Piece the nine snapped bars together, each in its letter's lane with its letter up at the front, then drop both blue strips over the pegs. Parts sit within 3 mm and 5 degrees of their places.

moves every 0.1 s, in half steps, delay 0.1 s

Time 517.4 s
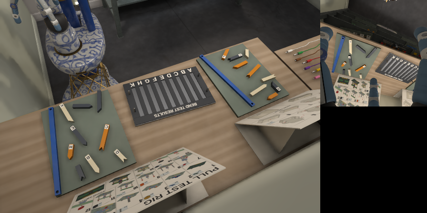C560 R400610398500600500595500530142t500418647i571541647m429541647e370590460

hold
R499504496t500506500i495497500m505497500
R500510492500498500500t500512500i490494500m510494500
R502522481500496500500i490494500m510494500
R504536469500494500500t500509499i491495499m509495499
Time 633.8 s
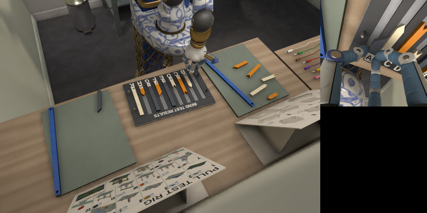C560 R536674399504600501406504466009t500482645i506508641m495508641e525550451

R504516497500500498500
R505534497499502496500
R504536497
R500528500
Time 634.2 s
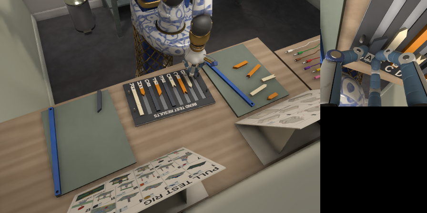C560 R537678398505600501406505467009t500482645i506508641m495508641e526552448

R500518502
R500510500
R500506500
R500506500
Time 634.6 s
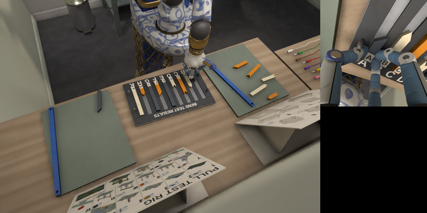C560 R537682398505600501406505467009t500482645i506508641m495508641e528553444

hold
hold
R500500500t500517492i488489491m511490492
R500498500t500506498i496496498m504496498
Rt500499500i501500500m499500500
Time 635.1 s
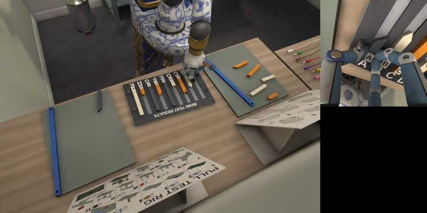C560 R537683398506600501406506467009t500482645i506508641m495508641e528553444

Rt500499500i501501500m499501500
Rt500499499i502501499m498501499
Rt500498500i502501500m498501500
Rt500495500i507503501m493503501
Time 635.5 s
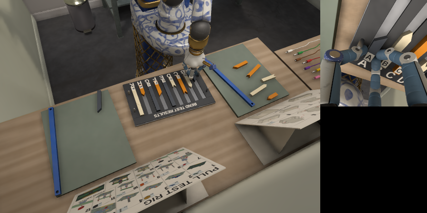C560 R537682398506600501406506467014t500479646i508509642m493509642e528553444

Rt500493500i511503503m488503504
Rt500493500i511503503m488503504
R500498500t500494500i509502503m491502503
R500486500t500496501m494501502
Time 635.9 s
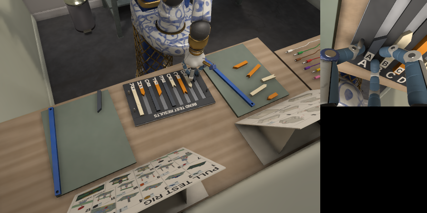C560 R537682398506600501406506467029t500473646i517512644m483512644e528553444

R500474500t500499501i504501502m495501502
R500460500500498500500t500502500i499498500m501498500
R506452501500494500500t500508498i492494497m509495497
R521458504500484500500t500513495i485491493m515491493
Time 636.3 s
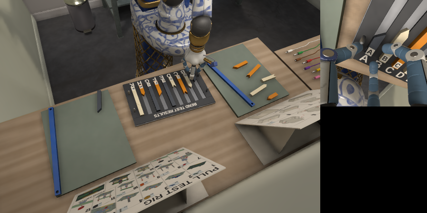C560 R537677398506600501406506466038t500470647i522513646m478513646e526551448

R537468509500472500500t500501500i503502501m497502501
R558482515500454502500t500497502
R573496520500442502500
R586500521500432500500
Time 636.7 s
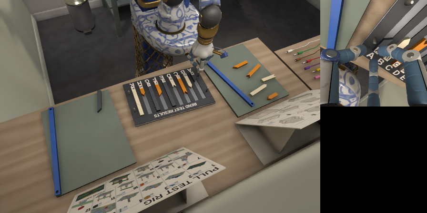C560 R545670401505600502416505446028t500476645i518510645m482510645e525550454

R590500522500428500500
R591500524500426500500
R593502524500426500500
R593500524500426500500
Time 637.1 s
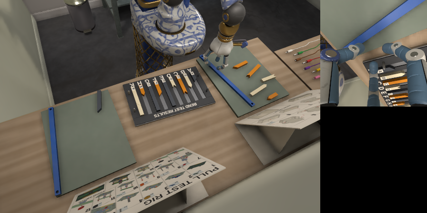C560 R565670406502600503456504410037t500473647i523513646m477513647e531551453

R591500526500428500500
R591502524500428498500
R588506523500430498500
R576512521500440498500
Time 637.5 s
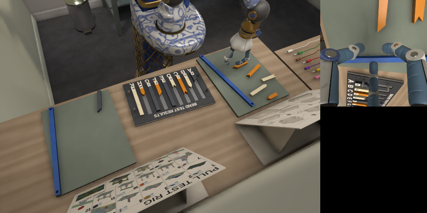C560 R585670411499600503512503401037t500473647i523513646m477513647e540554450

R563518518500450500500
R543518511500466498500
R526516505500480498500
R509508502500490498500
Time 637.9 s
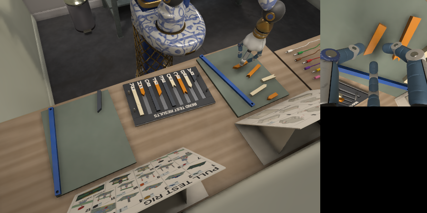C560 R599674415498600502548503412037t500473647i523513646m477513647e548559447

R502502502
hold
hold
R500514498
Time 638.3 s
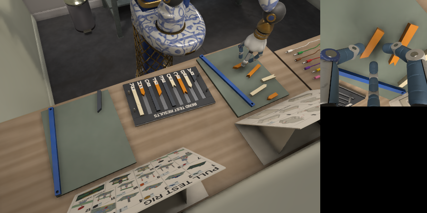C560 R601675415499600502552503415037t500473647i523513646m477513647e549560446

R500528498
R500532500
R498530500500498500500
R498522500
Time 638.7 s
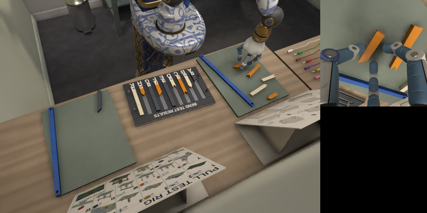C560 R601680415499600502552503415037t500473647i523513646m477513647e551561444

R500512500500500500500
hold
hold
R498500500
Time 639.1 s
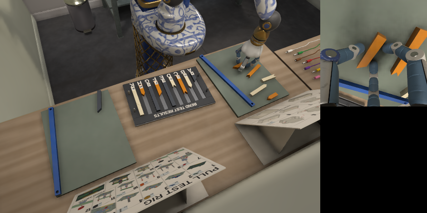C560 R601683415498600502552503415037t500473647i523513646m477513647e553563443

hold
R500500500t500503500i498499500m502498500
Rt500509500i493496500m507496500
Rt500505500i497498500m503498500
Rt500507497i491495496m510494496
Rt500515493i481489490m519489490
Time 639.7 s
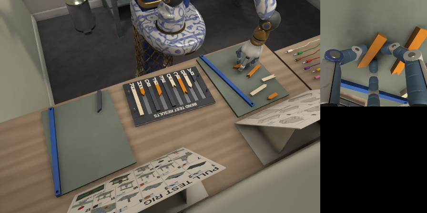C560 R601683415498600502552503415027t500479647i519511647m481511647e552563443

Rt500522488i473484482m528484482
Rt500522488i477485485m523485485
R500498500
hold
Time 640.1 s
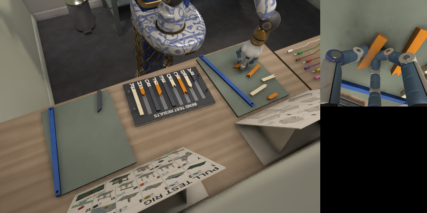C560 R601683415498600502552503415009t500482645i506508641m495508641e553563443

hold
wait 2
R500496500
R500486500
R498474500
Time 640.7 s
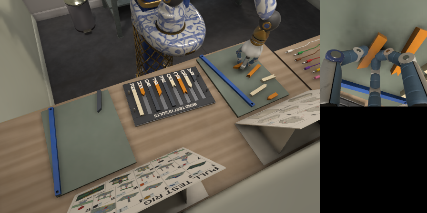C560 R601683415498600502552503415009t500482645i506508641m495508641e552563443

R496460499500502500500
R493450495500504500500
R477454486500512500500
R458466476500522500500
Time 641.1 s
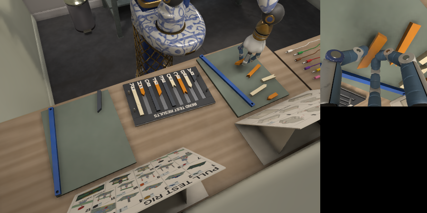C560 R600674415499600502551502414009t500482645i506508641m495508641e548559446

R433482463502534502500
R415494452502544502500
R403500445500550500500
R396500442500554500500
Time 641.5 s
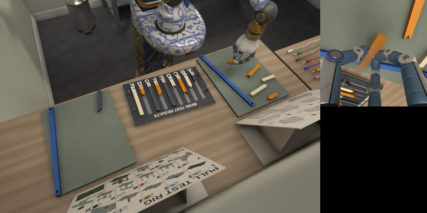C560 R586670407499600503528503404009t500482645i506508641m495508642e540556447

R392500441500556502500
R392500441500556502500
R394500442500556502500
R394498440498556502500
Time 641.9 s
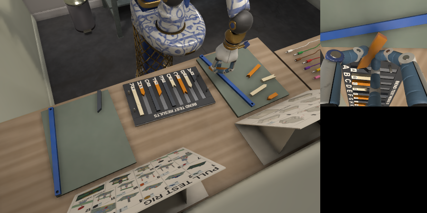C560 R562670394501600504486504401009t500482645i506508641m495508642e533554445

R392498441498554502500
R392500441500554500500
R394502440500556500500
R394500440498556502500
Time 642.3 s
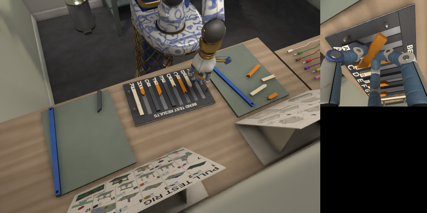C560 R539670381503600504446504416009t500482645i506508641m495508642e527555440

R394500442498554502500
R397504446500552502500
R410510451500546500500
R428516460498538500500
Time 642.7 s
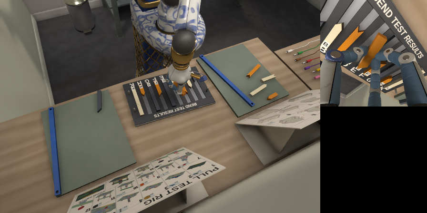C560 R515670368503600503416504446009t500482645i506508641m495508642e523559430

R452516473498526502500
R472512485498516502500
R486506493
hold
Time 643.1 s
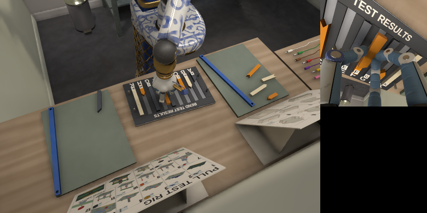C560 R503673361504600502406504465009t500482645i506508641m495508641e520564423

hold
hold
hold
R498516500502500498500
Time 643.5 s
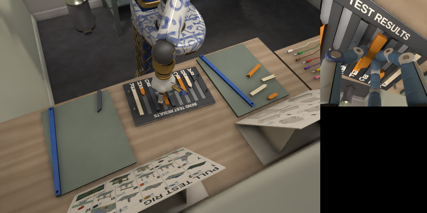C560 R503674361503600501406504466009t500482645i506508641m495508642e520564423

R498532498503502495500
R497532496
R500526500
R501518506
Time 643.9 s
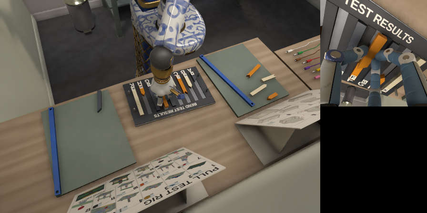C560 R502679360505600503406506467009t500482645i506508641m495508641e519567419

R497512507
R497506505
R498504502
R500502500
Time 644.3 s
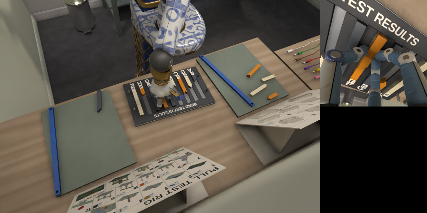C560 R502682361505600503406506467009t500482645i506508641m495508641e519567418

hold
hold
Rt500517492i488490491m512490491
R500498500t500506498i496496498m504496498
Rt500499500i501500500m499500500
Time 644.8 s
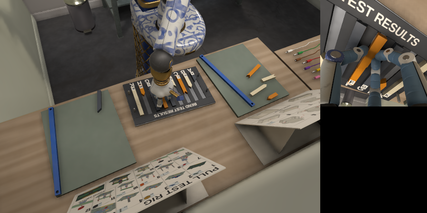C560 R502682361505600503406506467009t500482645i506508641m495508642e519567418

R500498500t500499500i501501500m499501500
Rt500499499i502501499m498501499
Rt500498500i502501500m498501500
Rt500495500i507503501m493503501
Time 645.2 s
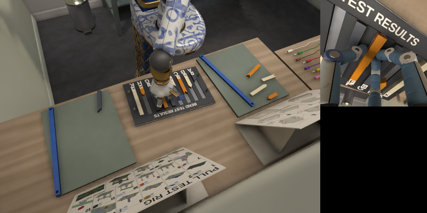C560 R502682361505600503406506467014t500479646i507509642m493509642e519567418

Rt500493500i511503503m489503503
Rt500496501i511503504m488503504
R500498500i509502503m491502503
R500488500i506501502m494501502
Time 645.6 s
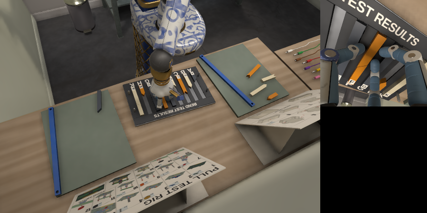C560 R502682361505600503406506467029t500473646i516512644m484512644e519567418

R500474500
R502460502500498500500
R508452500500496500500
R527458501500490500500
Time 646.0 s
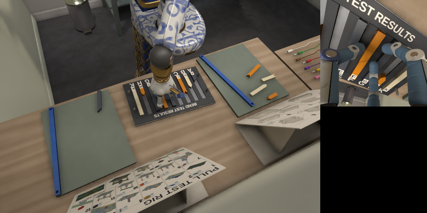C560 R502677361505600502406506466036t500473647i522513646m478513646e519565421

R549468502500480500500
R577482505500470500500i501500501m499500501
R597496506500462500500
R611500506500454500500
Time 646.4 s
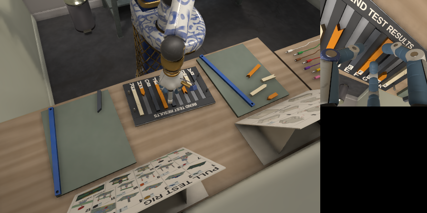C560 R513670362505600503412506453036t500473647i522513646m478513646e523562426

R620500506500452500500
R622500507500452500500
R624500507500450500500
R624500509500450500500
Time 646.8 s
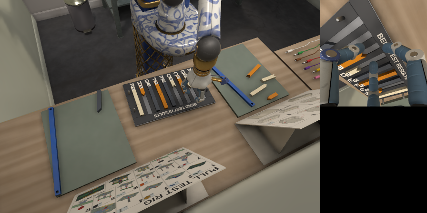C560 R539670364503600504435505425037t500473647i523513647m477513647e531562428

R622500509500450498500
R622500507498452498500
R622500507498452498500
R622500507500450498500
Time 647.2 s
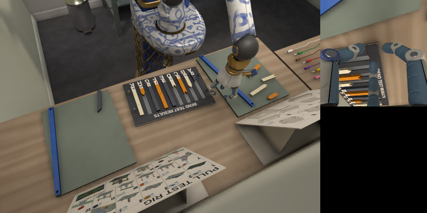C560 R566670366501600504468504405037t500473647i523513647m477513647e540566428

R622500507500452498500
R622500507500452498500
R622500507498450498500
R620504508498452498500
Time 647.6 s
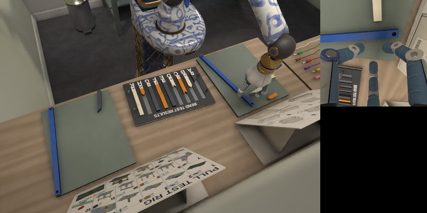C560 R594670368499600504505504400037t500473647i523513647m477513647e551573425

R616506509500454498500
R604514507500458498500
R582520503498466498500
R556520503498478498500
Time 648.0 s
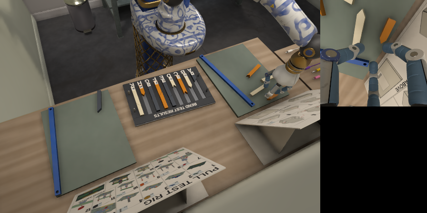C560 R619671369498600503540504408037t500473647i523513647m477513647e564588422

R533516501500486498500
R516508501
hold
hold
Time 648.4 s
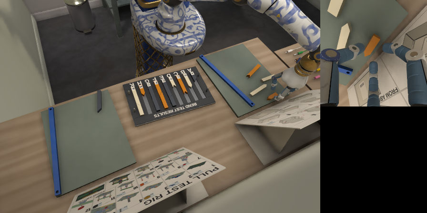C560 R628675370498600503551503414037t500473647i523513647m477513647e569596421

hold
R498512500
R498526500500498500500
R500532498
